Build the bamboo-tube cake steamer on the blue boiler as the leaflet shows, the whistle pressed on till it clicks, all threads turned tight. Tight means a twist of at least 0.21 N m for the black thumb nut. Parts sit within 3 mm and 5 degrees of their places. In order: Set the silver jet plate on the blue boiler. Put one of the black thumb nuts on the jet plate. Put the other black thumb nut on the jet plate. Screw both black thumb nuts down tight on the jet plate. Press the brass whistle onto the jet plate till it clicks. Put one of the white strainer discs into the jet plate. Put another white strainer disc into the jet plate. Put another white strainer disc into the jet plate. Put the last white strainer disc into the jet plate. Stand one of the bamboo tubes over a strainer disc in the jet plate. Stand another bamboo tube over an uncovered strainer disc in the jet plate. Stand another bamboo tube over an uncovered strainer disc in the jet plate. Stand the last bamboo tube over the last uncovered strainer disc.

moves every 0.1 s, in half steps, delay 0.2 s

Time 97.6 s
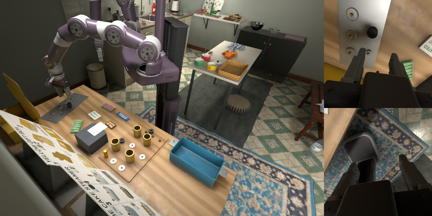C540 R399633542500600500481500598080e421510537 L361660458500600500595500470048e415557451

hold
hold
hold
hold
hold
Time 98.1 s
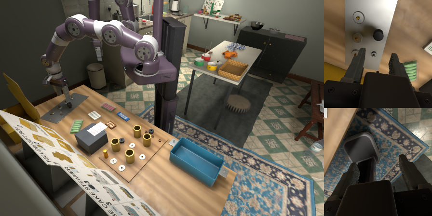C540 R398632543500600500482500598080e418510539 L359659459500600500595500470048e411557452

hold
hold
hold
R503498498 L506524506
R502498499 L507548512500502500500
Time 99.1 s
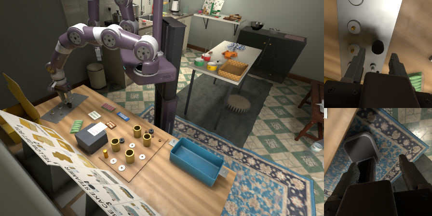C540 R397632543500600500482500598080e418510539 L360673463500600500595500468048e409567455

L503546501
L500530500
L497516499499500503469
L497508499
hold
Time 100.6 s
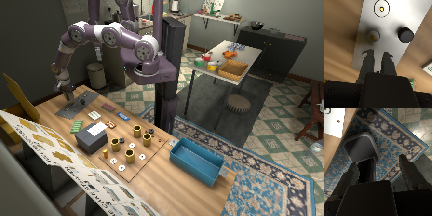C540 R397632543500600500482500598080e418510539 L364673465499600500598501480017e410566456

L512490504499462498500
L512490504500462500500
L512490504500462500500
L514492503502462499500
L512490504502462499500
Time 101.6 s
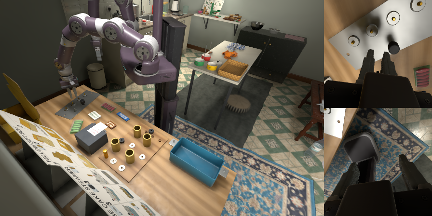C540 R397632543500600500482500598080e418510539 L370667468500600500586500551017e413557458

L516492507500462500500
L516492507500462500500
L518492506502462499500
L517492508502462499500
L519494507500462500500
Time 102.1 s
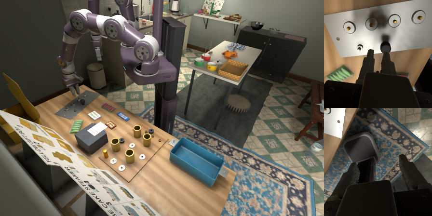C540 R397632543500600500482500598080e418510539 L373664470500600500561500579017e414553460

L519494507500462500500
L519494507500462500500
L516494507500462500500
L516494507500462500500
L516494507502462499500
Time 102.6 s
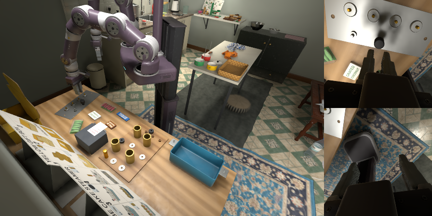C540 R397632543500600500482500598080e418510539 L378662472500600500528500596017e416549462

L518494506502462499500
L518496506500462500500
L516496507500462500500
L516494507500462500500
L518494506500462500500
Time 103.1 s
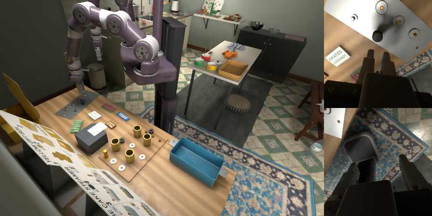C540 R397632543500600500482500598080e418510539 L382660474500600500491500600017e418546463

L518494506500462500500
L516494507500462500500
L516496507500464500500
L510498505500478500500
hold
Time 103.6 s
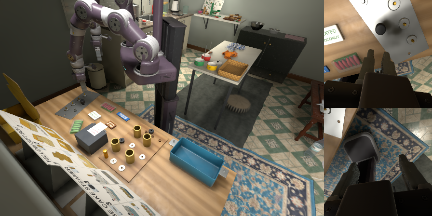C540 R397632543500600500482500598080e418510539 L386658476500600500456500590017e420543465

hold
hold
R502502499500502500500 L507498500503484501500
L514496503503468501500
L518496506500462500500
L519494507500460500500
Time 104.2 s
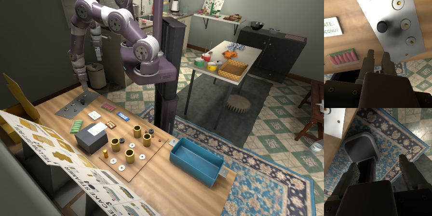C540 R397632543500600500483500598080e418510539 L387658477500600501443499582017e421542465

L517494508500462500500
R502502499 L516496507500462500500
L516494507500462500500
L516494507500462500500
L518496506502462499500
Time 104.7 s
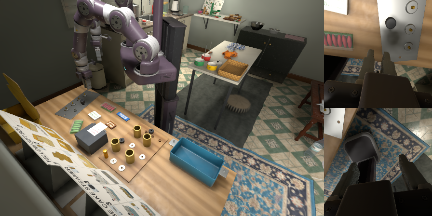C540 R397632543500600500483500598080e418510539 L391656479499600500417499555017e424539467

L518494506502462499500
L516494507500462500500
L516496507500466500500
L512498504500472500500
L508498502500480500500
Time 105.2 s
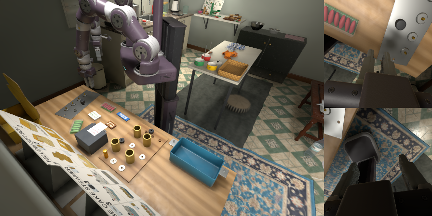C540 R397632543500600500483500598080e418510539 L395654481500600500403500525017e426537468

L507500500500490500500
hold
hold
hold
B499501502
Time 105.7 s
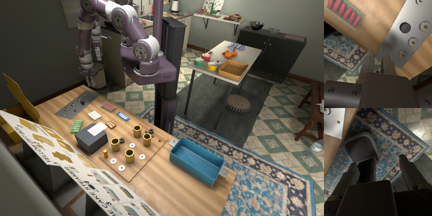C540 R397632543500600500483500598080e418510539 L396653482500600500400500509017e427536469

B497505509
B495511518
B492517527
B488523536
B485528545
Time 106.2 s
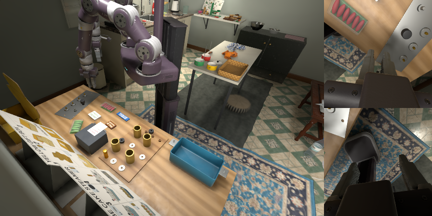C540 R397632537500600500479500598080e419510535 L399653477500600500400500506017e429536465

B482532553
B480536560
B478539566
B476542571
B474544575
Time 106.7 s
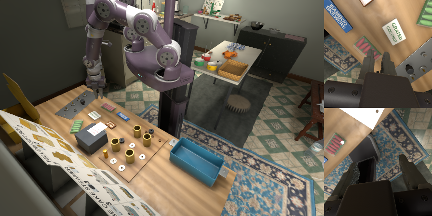C540 R407632503500600500458500591080e429510505 L423653444500600500401500484017e456536439

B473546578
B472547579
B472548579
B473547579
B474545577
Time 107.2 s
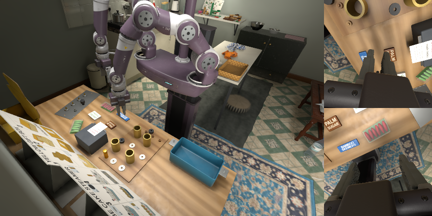C540 R433632463500600500433500574080e453510471 L465653411500600500411500455017e497536416

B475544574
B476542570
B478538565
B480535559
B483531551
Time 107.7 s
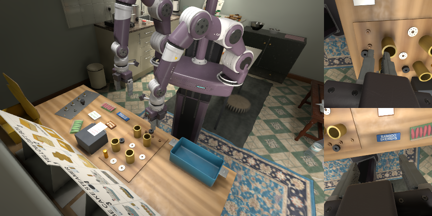C540 R465632434500600500415500553080e482510446 L510653393500600500426500432017e540536406

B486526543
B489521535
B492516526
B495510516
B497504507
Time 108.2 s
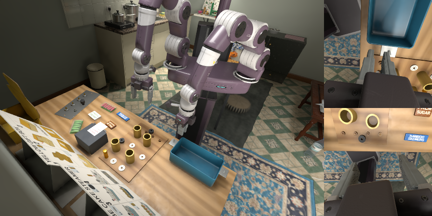C540 R487632421500600500408500539080e501510437 L538653388499600500438500422017e565536406

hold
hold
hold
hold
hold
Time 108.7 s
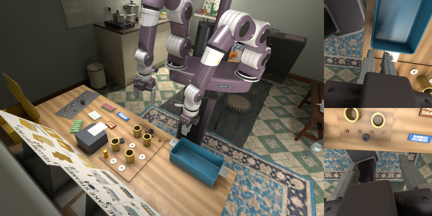C540 R488632420500600500407500538080e502510436 L539653388500600500439500421017e567536406

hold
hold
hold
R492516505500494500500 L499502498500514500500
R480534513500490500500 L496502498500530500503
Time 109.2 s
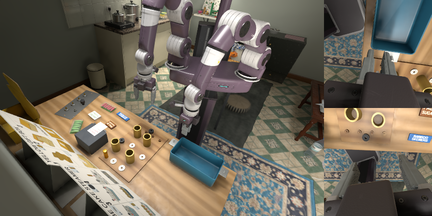C540 R488632420500600500407500538080e502510436 L539653388500600500439500421017e566536406

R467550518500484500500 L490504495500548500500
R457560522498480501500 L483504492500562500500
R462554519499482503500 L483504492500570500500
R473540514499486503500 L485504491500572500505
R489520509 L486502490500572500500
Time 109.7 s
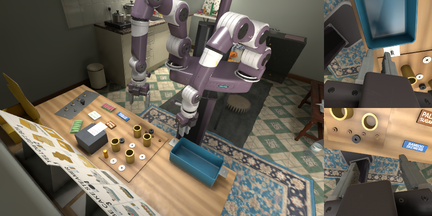C540 R480644424501600500403501526080e492518433 L536654386500600500412500452020e565537406

R498506504 L485502491498572501500
L486504492498572501500
L485504491500570500505
L482504490500570500500
L483506492500572500500
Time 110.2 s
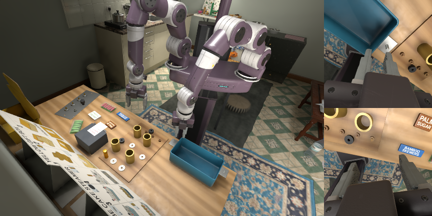C540 R477647425500600500402500521080e487523433 L531655383500600500404500526030e563541405

L485504491500572500500
L485504491500572500504
L485504491498572501500
L485504491498572501503
L482502490500572500500
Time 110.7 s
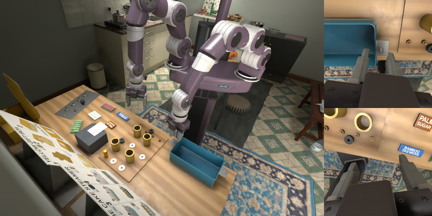C540 R477647425500600500402500521080e487523433 L526656380500600500443500582034e561545404

L483504492500572500500
L485504491500572500500
L485504491500572500505
L485504491499572503500
L486504492498570501500
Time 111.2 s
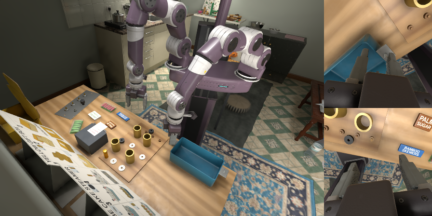C540 R477647425500600500402500521080e487523433 L521656377501600500502500600042e560548403

L485504491500570500500
L482504490500572500504
L482504490498572501500
L486504492498568501500
L490502495500552500500
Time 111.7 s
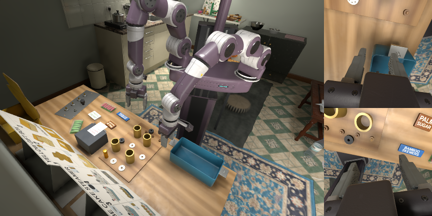C540 R477647425500600500402500521080e487523433 L516657374500600500565500576046e558552402

L492502495500536500500
L497502499501518502500
hold
L503500501498500501500
hold
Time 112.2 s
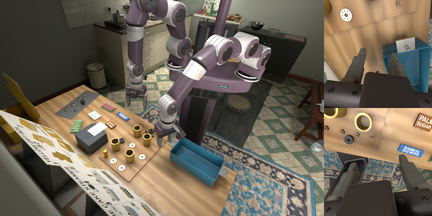C540 R477647425500600500402500521080e487523433 L513657373500600501588500548046e557556401

hold
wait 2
B501499498
B503494491
B505487480
B507481470
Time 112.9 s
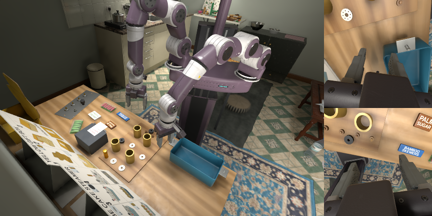C540 R477647425500600500402500521080e486523433 L513657373500600500588500547046e557555402

B510475460
B513469451
B514464444
R501502502 B515460437
B516455430
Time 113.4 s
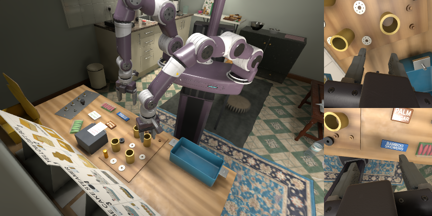C540 R457647439500600500407500536080e465523447 L485657382500600500594500534046e529556404

B517453426
L502502499 B518451424
B518450422
B518450421
B518450422
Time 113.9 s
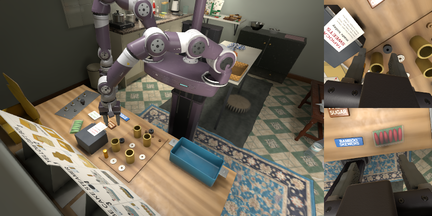C540 R429647467500600500418500557080e441523471 L442657404500600500600500510046e494556414

B518452425
B517455430
B515459435
B514463441
B513468449
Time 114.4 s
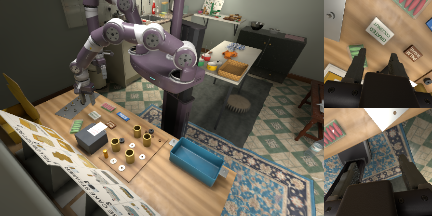C540 R406647508500600500438500579080e419523508 L401657445500600500598500481046e453555439

B511473458
B508479467
B506485477
B503492487
hold
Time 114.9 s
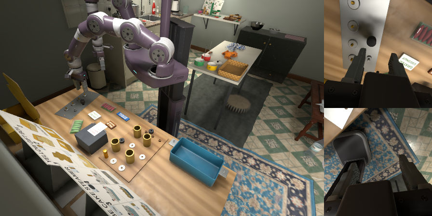C540 R399647538500600500454500589080e411523536 L382657477500600500593500462046e431555462

hold
hold
hold
hold
R498488489 L495516484
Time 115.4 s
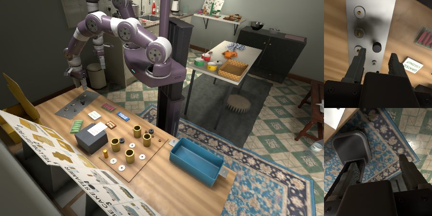C540 R399647540500600500456500590080e411523537 L380657479500600500592500461046e430555463

R497470476 L491530466500498500500
R495452461 L487536456
R492442453 L488538454500498500500
R494450459 L486538455500498500500
R496464472499500498500 L484540456501498502500
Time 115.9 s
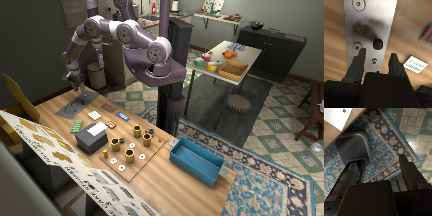C540 R397641536500600500455500590080e414517533 L378662474500600500592500462046e428560459

R498482485 L485540457499496503500
L486540459
L489544471
L496548486
L501548494
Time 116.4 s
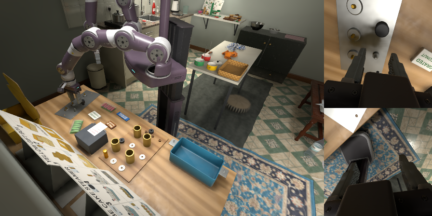C540 R396632529500600500456500590080e420511528 L374673461500600500593500464046e425571452

L502542499
L500528500
L500514500
hold
L502502499
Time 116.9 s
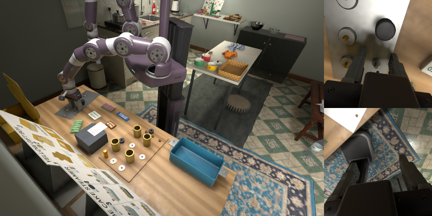C540 R396632529500600500456500590080e420511528 L373684460500600500593500464046e425583451

L502502499500500500470
hold
hold
hold
L503498501
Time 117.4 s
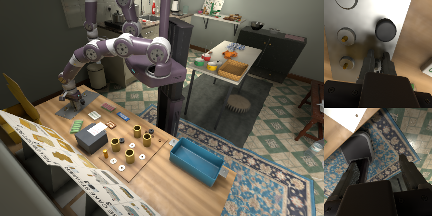C540 R396632529500600500456500590080e420511528 L373685460500600500593500464016e425584451

L503482501
L502464499
L507446500
L514436500500498500500
L520444502500492500500
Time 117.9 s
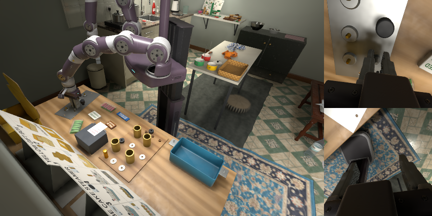C540 R396632529500600500456500590080e420511528 L373679460500600500593500464016e425579451

L523458502502482499500
L520476502501472497500
L513488502499468498500
L507496500499480498500
hold
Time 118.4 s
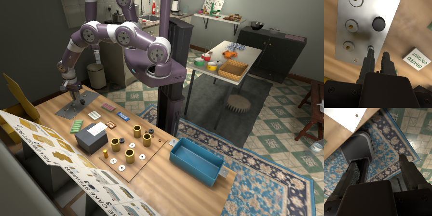C540 R396632529500600500456500590080e420511528 L377667460500600500598500480016e426563452

L502502499500498500500
hold
hold
L504510521500512500532
R502500496 L504520545500524500500
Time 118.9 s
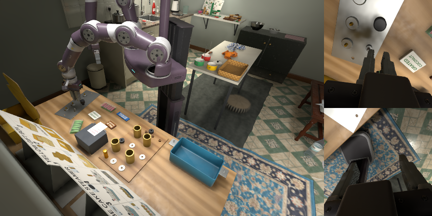C540 R396632529500600500456500590080e420511528 L377667460500600500599500486016e426562452

L503528554500528500500
L502532553501528502500
L502540534501518502500
L504550514
L504552502
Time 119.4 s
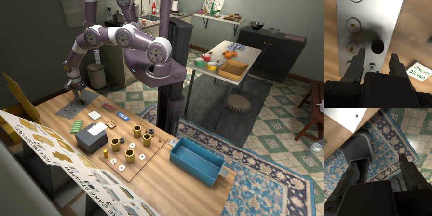C540 R396632529500600500456500590080e421511527 L378673472500600499594500465048e427569459

L502548499
L502532499
L500514500
L500504500
hold
